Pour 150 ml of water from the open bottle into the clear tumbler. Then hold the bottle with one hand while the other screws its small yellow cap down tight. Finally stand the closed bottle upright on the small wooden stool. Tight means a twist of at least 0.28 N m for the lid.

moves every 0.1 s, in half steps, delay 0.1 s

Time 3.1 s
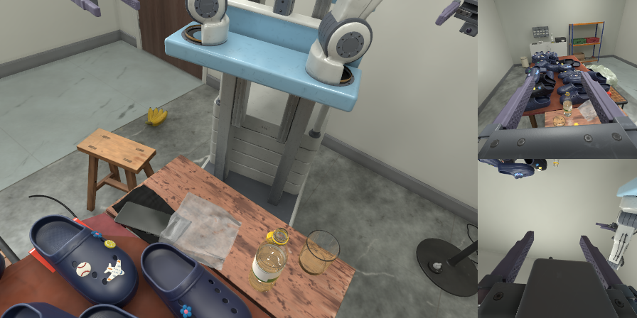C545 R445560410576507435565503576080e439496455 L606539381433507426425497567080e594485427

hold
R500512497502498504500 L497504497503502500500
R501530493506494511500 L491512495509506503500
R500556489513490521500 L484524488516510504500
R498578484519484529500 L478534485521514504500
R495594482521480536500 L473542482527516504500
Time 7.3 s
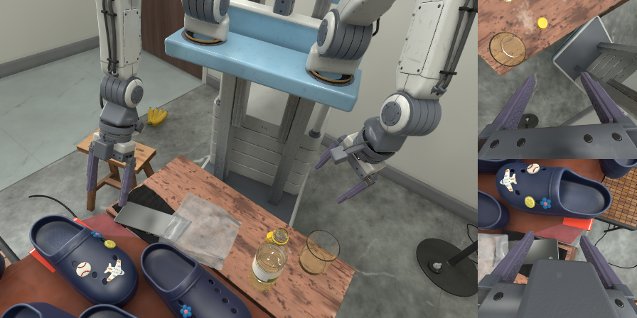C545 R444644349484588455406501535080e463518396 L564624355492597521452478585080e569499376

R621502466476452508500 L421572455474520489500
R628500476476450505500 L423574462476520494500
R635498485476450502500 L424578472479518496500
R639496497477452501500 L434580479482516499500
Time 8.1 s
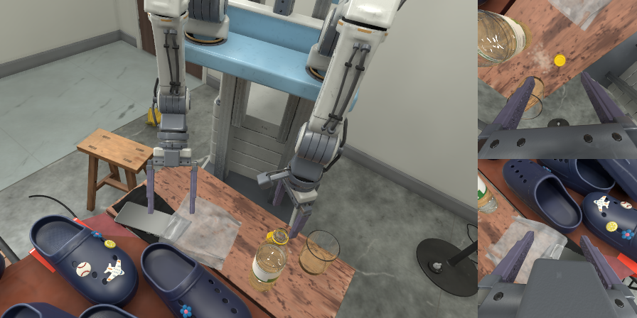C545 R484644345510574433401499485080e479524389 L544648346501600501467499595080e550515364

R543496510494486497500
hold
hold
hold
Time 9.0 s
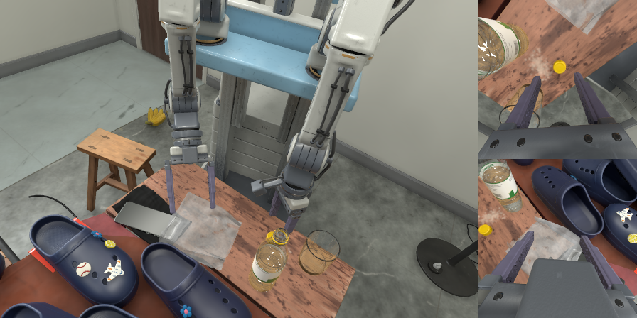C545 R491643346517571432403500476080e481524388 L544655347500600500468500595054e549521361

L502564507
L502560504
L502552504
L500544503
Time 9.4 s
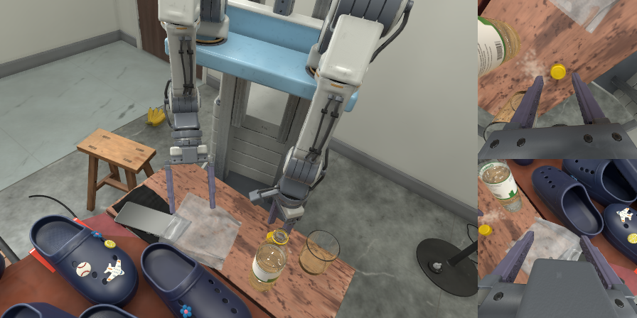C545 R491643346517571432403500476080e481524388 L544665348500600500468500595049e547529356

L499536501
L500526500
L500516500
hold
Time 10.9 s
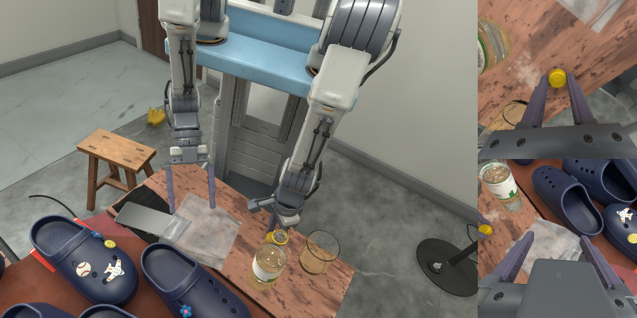C545 R491643346517571432403500476080e481524388 L544671348500600500468500595031e546534354

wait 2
L500476500
L500450500
L500412500
L500386500
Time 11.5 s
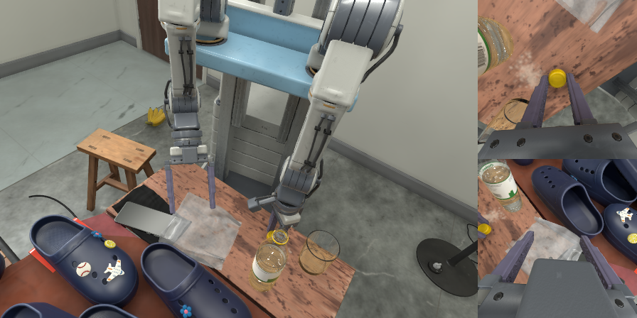C545 R491643346517571432403500476080e481524388 L544669348500600500468500595031e547532355

L503366500
R503500500499500499500 L507358498
R514500497496500499500 L518356492
R528502491491500497500 L532358484
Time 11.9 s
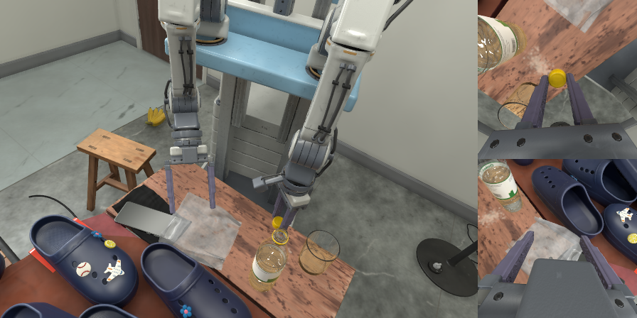C545 R491643346517571431403500476080e481525388 L544647347500600499468500595031e552510368

R546502486487500496500 L550366473
R560502480484500496500 L570376464
R576502476480500495500 L584388456501496499500
R586502471477500495500 L595400447501490499500
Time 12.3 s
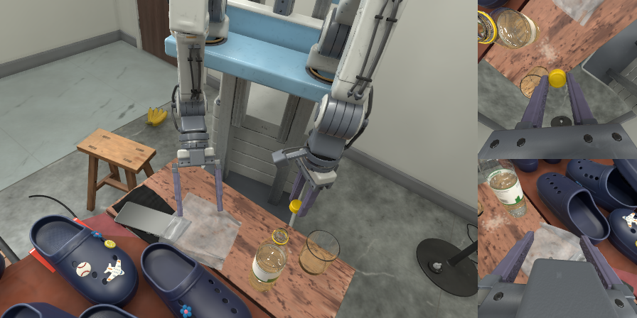C545 R498644344518566427403500476080e489529386 L552626343500600500468500595031e562497380

R593504469474500495500 L600418438501480499500
R595502469473500494500 L602436434500468500500
R593502472473500494500 L593458434500458500500
R588502474476500494500 L585478437500452500500
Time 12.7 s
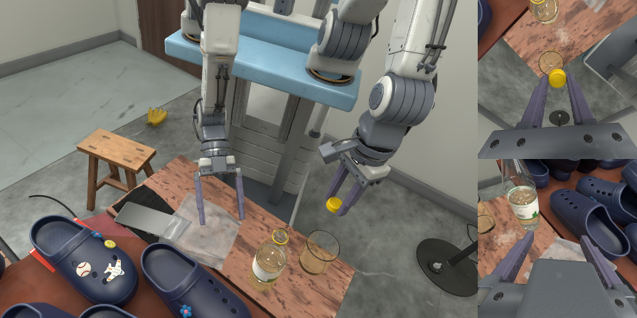C545 R513644339520555419403500476080e503537384 L568613334500600500458500591031e571495382

R580502477477500495500 L575490439501450499500
R572502480480500495500 L571496440500448497500
R560500483483500495500 L567496445499450499500
R551502485486500498500 L560496449499454499500
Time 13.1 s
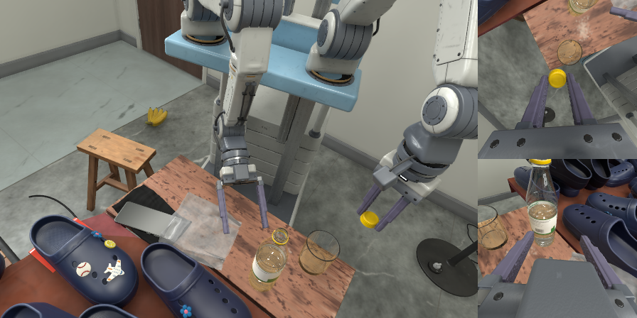C545 R525644335521544413403500476080e515544386 L580611324500600501435499576031e576498377

R542500488489500497500 L550496459500464500500
R534500491490500499500 L536498468500472500500
L524498481
R511500497 L511500491499490499500
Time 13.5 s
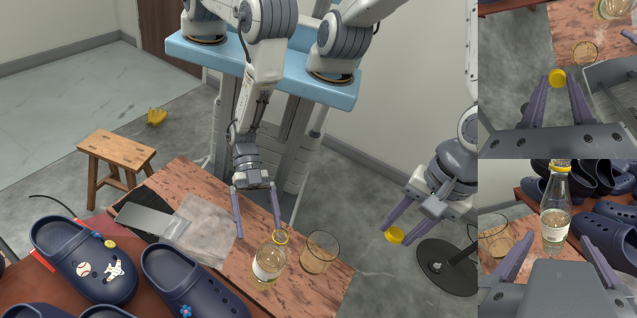C545 R532644333522538410403500476080e520547387 L587611318500600501421499561031e579501374

hold
hold
R500500500
hold
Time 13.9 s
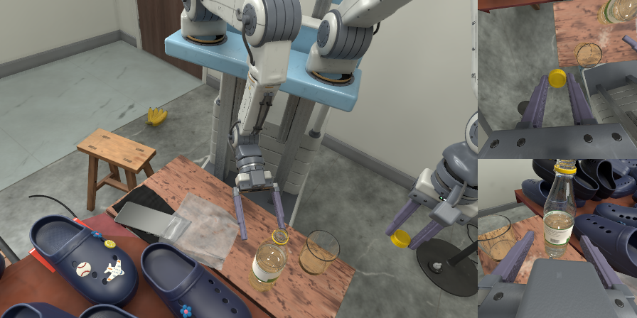C545 R533644333522537410403500477080e520547387 L588611317500600500419500559031e580501374

R499502499
R502506486
R505512472
R512518453
R514524439
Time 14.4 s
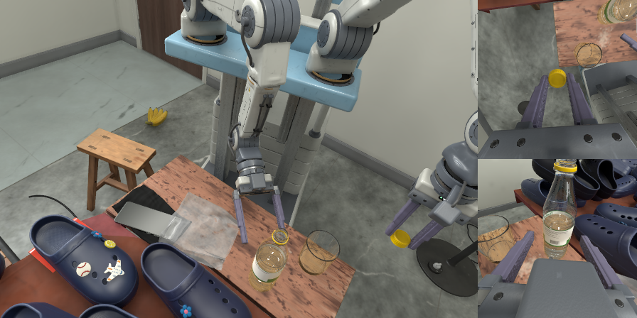C545 R533646329522537410403500476080e520549387 L588611317500600500419500559031e580501374

R515528435
R514526436
R513524443
R513520452
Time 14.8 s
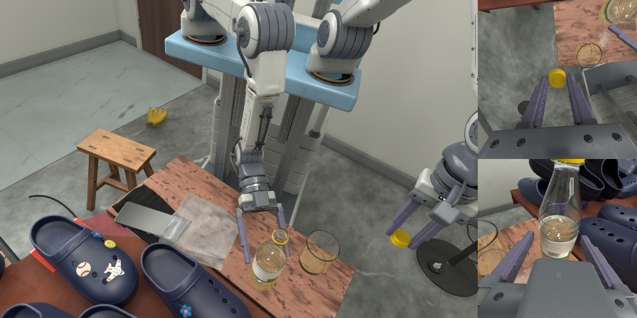C545 R536650319522537410403500477080e518553385 L588611317500600500419500559031e579501374

R510516463
R508512472
hold
hold
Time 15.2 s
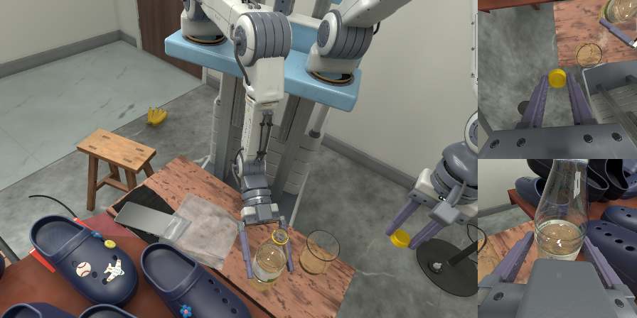C545 R537652314522537410403500477080e518556385 L588611317500600500419500559031e580501374

hold
R500500500500500500492
hold
hold
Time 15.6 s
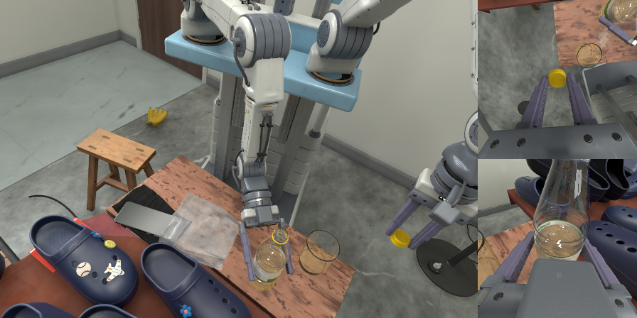C545 R537652314522537410403500476072e518557385 L588611317500600500419500559031e579501374

hold
R500500500500500500482
hold
hold
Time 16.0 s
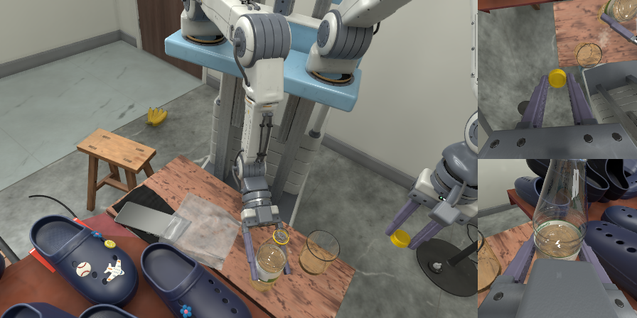C545 R537652314522537410403500477059e518557385 L588611317500600500419500559031e579501374

hold
hold
hold
hold
